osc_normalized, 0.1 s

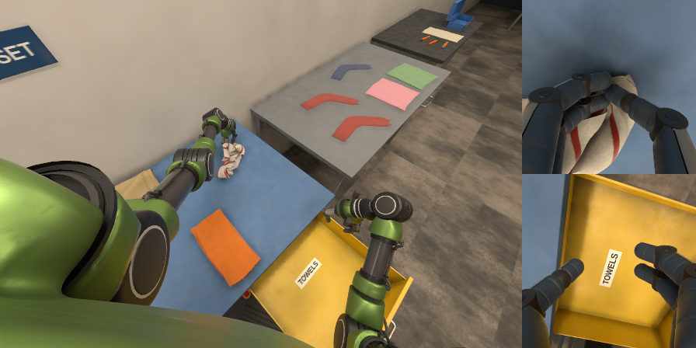R 448 -151 902, 4 1 -100, -9 -100 -1, 50, tips 0 -34 145, 12 33 146, -12 33 146. L 748 435 814, 1 0 -100, 96 -27 1, 0, tips 0 5 142, 12 -6 144, -12 -5 144. Base. Head 20 55. Camera 101 25 1603, 54 20 -82, 34 -94 0

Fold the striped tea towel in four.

[0.002, 0.000, -0.001, 0.000, 0.000, 0.000, 0.19, 0.000, 0.000, 0.000, 0.000, 0.000, 0.000, 0.000, 0.000, 0.000, -0.004, -0.001, 0.023, 0.000, 0.000, 0.000, 1.00, 0.000, 0.000, 0.000, 0.000, 0.000, 0.000, 0.000, 0.000, 0.000, 0.000, 0.000, 0.000, 0.000, 0.000]
